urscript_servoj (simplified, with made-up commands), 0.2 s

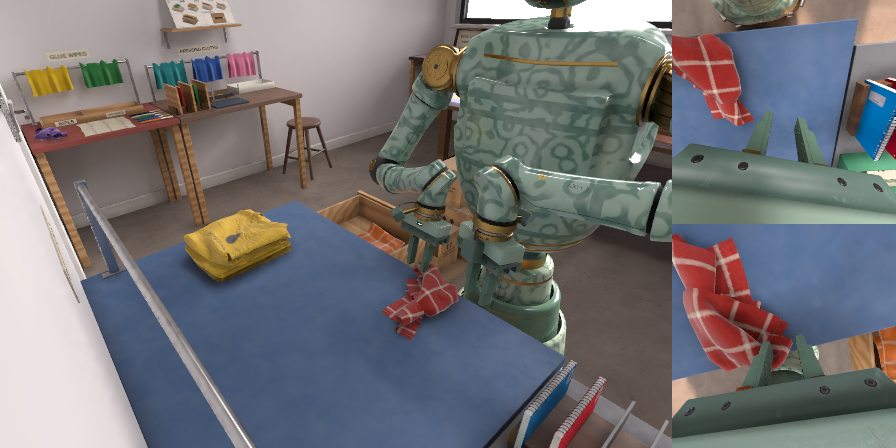R joints 22 28 -56 130 145 139 17, 310 -117 805, 18 -2 -98, -10 -99 0, 33. L joints 85 31 -95 115 101 -100 96, 411 90 895, 10 -1 -100, 36 93 3, 31. Torso joints 323. Base. Camera 971 353 1376, -57 -66 -50, -74 67 -4
right: servoj([0.3787, 0.4801, -0.9749, 2.2626, 2.5383, 2.4210, 0.2963])
right: rq_move(179)
left: servoj([1.4843, 0.5345, -1.6638, 2.0142, 1.7547, -1.7486, 1.6785])
left: rq_move(184)
set_torso([0.323])
set_base([0.000, 0.000, 0.0000])

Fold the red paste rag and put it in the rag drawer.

right: servoj([0.4018, 0.4850, -0.9846, 2.2780, 2.5343, 2.4562, 0.2894])
left: servoj([1.4847, 0.5322, -1.6617, 2.0127, 1.7594, -1.7552, 1.6197])
left: rq_move(183)
